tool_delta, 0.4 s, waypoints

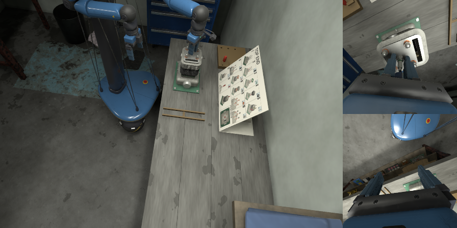R -126 853 896, 10 99 -4, 37 0 93, 94. L 183 832 906, 0 100 0, -61 0 -79, 24. Base. Camera 1046, 7 86 51, 100 -8 0

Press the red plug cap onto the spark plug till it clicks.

R500500500 L515492453498506496505 B500500500
